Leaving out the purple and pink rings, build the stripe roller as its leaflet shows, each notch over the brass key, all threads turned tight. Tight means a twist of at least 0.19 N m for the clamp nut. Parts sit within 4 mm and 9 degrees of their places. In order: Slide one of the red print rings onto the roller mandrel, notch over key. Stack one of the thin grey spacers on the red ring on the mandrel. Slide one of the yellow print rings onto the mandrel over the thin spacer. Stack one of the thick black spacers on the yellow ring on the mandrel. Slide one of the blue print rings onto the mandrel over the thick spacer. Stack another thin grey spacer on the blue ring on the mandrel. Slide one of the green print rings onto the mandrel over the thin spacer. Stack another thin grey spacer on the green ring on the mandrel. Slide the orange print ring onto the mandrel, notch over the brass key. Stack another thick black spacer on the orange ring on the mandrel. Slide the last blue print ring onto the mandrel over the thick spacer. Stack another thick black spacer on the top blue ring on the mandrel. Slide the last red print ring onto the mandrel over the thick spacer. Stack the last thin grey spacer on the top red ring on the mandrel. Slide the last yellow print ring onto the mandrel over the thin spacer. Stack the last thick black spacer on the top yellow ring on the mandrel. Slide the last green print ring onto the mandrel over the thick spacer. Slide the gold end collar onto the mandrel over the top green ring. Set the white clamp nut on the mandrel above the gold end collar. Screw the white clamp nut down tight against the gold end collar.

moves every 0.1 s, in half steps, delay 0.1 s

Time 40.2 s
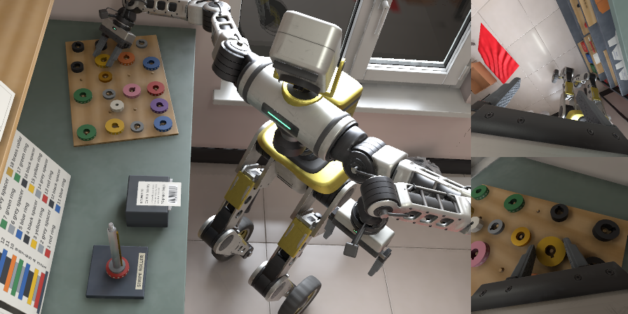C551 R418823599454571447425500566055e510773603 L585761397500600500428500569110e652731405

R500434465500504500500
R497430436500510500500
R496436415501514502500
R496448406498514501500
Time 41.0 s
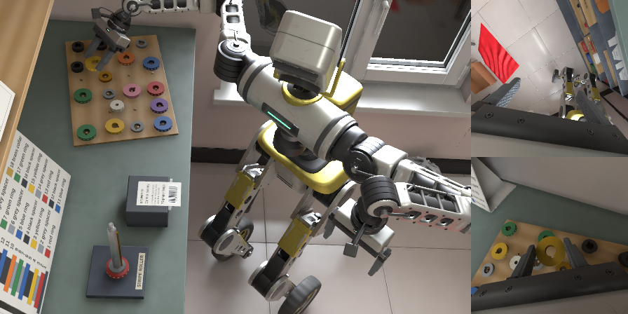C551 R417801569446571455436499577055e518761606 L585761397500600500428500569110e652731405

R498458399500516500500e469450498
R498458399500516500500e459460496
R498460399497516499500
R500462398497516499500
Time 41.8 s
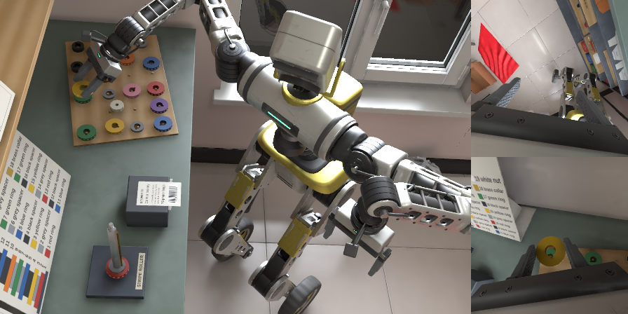C551 R417784526437571468454499589055e497747602 L585761397500600500428500570110e652731405

R515470398500516500500
R517470399499516498500
R521472397499516498500
R524474398498518501500
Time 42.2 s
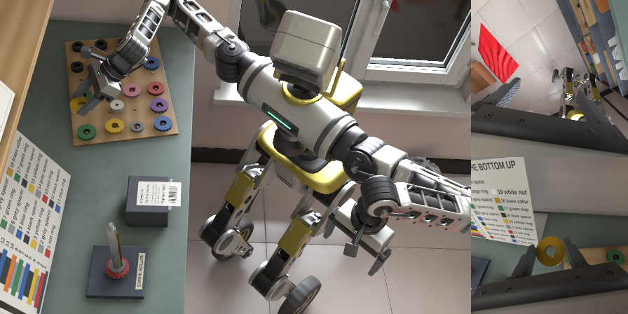C551 R421778504434571476465500594055e474749590 L585761397500600500428500570110e652731405

R528476399500518500500
R530478398500516500500e416510360
R533480399500516500500e435500354
R537480399500516500500e454484357 Le500502500
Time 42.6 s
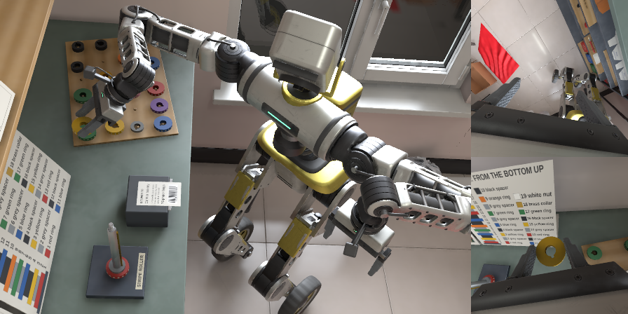C551 R427772482431571484477500597055e453753563 L585761397500600500428500570110e652731405

R542484399500516500500e472464364
R542484401500516500500e490444369
R544486400500514500500e505434376
R544486400500514500500e520432378
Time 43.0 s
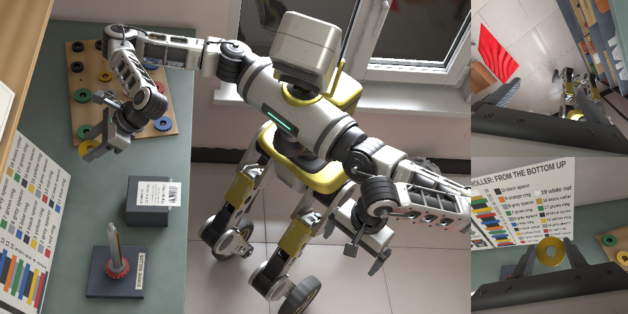C551 R435769461430571493490500599055e446746534 L585761397500600500428500569110e652731405

R544486400500516500500e533432384
R545486402500516500500e548430388
R542486401498514501500e561434393
R541488402498514501500e571442397
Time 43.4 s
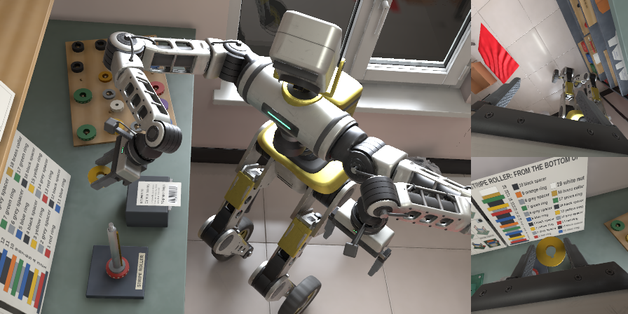C551 R445766440429571502502499600055e453731508 L585761397500600500428500569110e652731405

R537494404499512498500e579452405
R531500410499510498500e581466415
R521504428498506501500e567482434
R514506446498502501500e548500449
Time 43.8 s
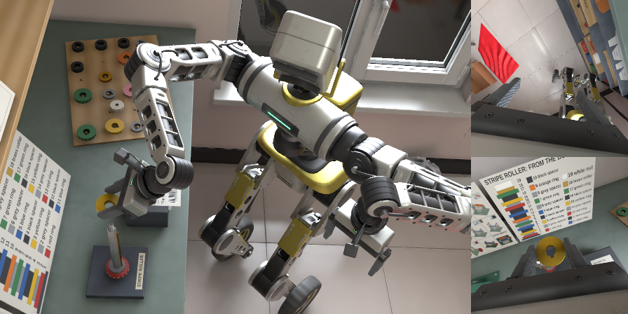C551 R452765421430571509512499599055e470721487 L585761397500600500428500569110e652731405

R507506465500500500500
R503506477
R503504486500500500500
R502502490
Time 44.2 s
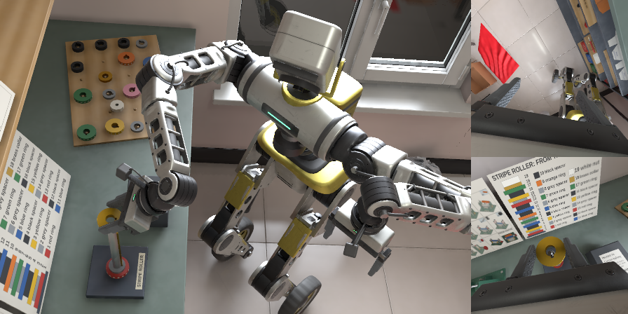C551 R453766414430570509512500599055e477722480 L585761397500600500428500570110e652731405

R500502496
hold
R500500500500502500500
hold
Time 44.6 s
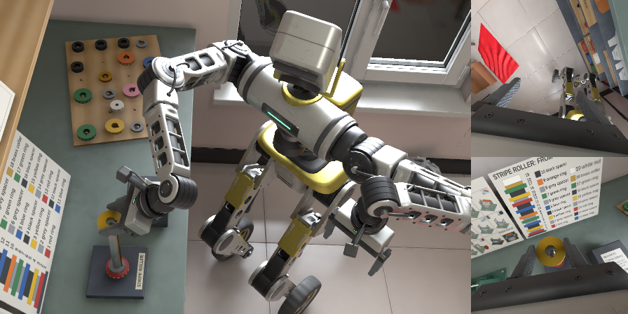C551 R453766413430570509512500599055e478723478 L585761397500600500428500569110e652731405

hold
R501516502
R499532503499498498500
R499536503
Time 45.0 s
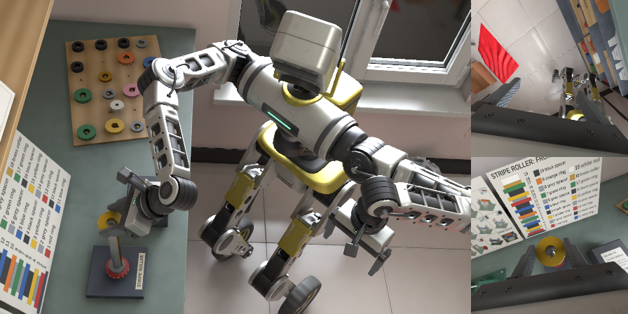C551 R454768413430571510513500599055e478723478 L585761397500600500428500569110e652731405

R499530503
R500526500
R500524500
R500520500
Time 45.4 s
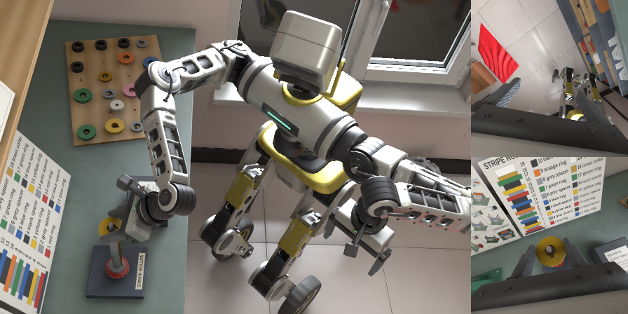C551 R453775413430571509513500599055e476726478 L585761397500600500428500569110e652731405

R500516500
hold
hold
hold
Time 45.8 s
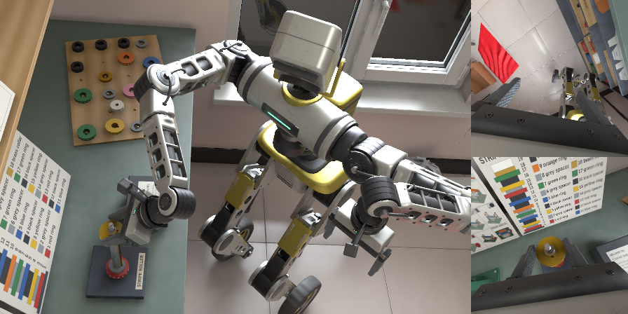C551 R453777413430571509513500599055e476727478 L585761397500600500428500570110e652731405

R500524500
R500552500
R500580500
R502596499
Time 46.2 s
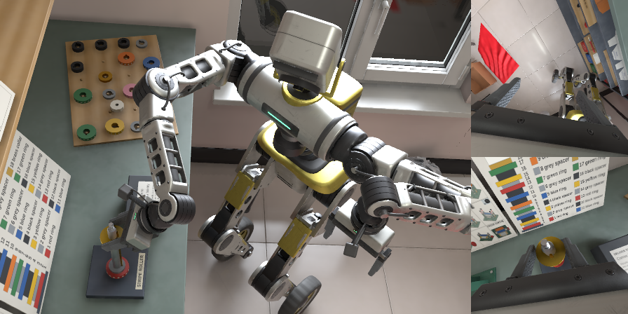C551 R453787413430571509513500599055e475732477 L585761397500600500428500569110e652731405

R503606501
R501602502
R501588502
R501570502
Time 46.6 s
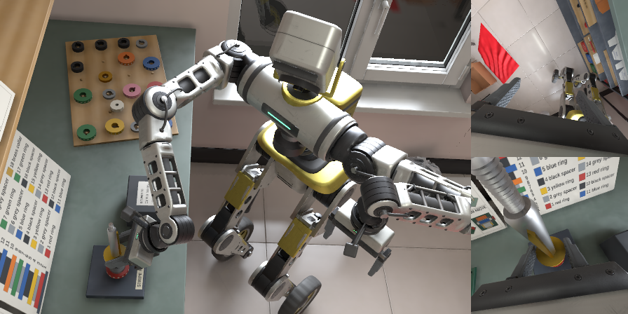C551 R453806413430571509512500599055e474741474 L585761397500600500428500569110e652731405

R503548501
R503528501502500499511
R501512502
hold
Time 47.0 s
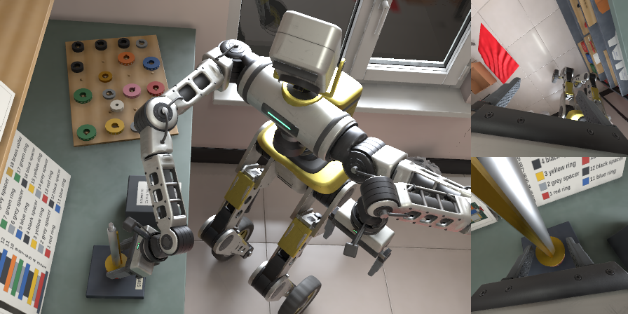C551 R454815413430571509512500599066e475748473 L585761397500600500428500570110e652731405

hold
hold
hold
R523490497
R548480495498500501484
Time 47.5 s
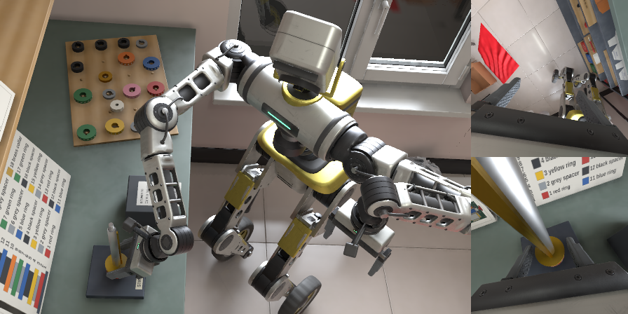C551 R454815413430571509513499599066e475748473 L585761397500600500428500570110e652731405

R564470497
R561466506500502500500
R540464533500504500500
R512466562500506500500
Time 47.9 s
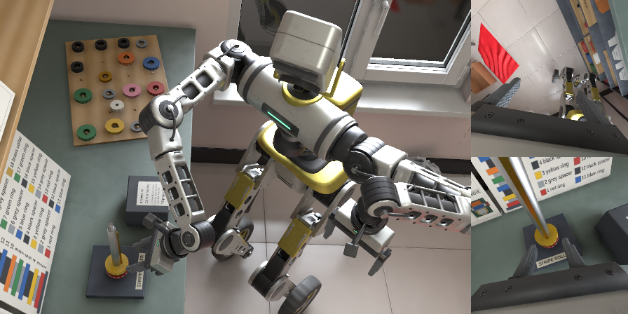C551 R467809414430571509513500599050e478744471 L585761397500600500428500569110e652731405

R483468586500508500500e449454553
R467470599500508500500
R459472602500508500500
R457472603502510499500
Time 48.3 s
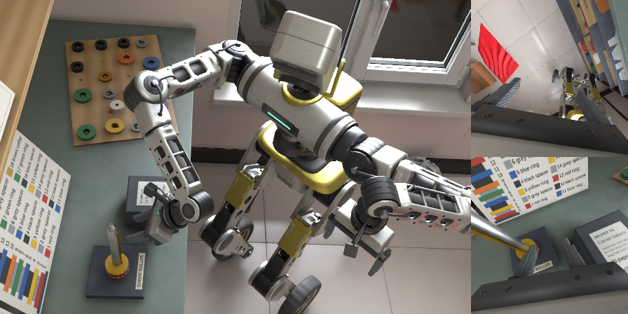C551 R463802432430571512517501598050e469736481 L585761397500600500428500569110e652732405

R458474605502510499500
R458476605502510499500
R456480606500510500500
R456484606500508500500e467480599
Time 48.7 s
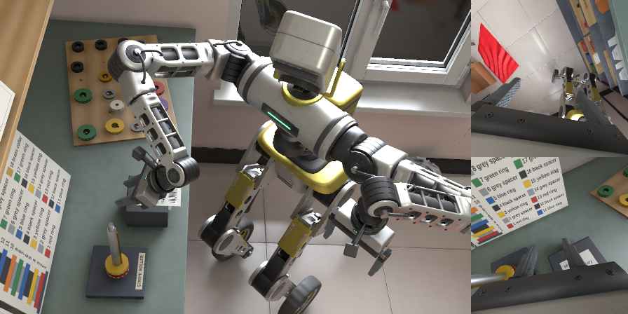C551 R454797454431571516524500597050e458730499 L585761397500600500428500569110e652732405

R458488605502508499500e473484603
R458492605502510499500e478494605
R458496605502510499500
R458498605500508500500
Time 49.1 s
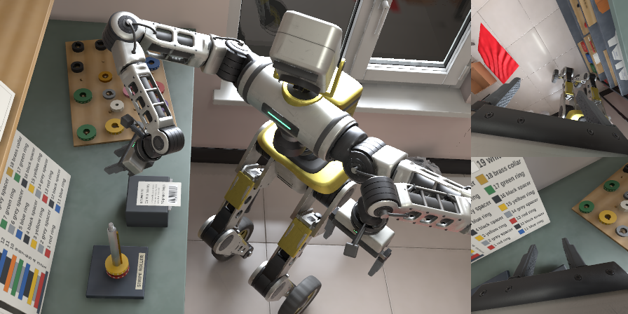C551 R445794477433571521530500595050e451727521 L585761397500600500428500570110e652732405

R458502605501508502500
R458506605501508502500
R459510602502508499500
R459512602500508500500e529574627
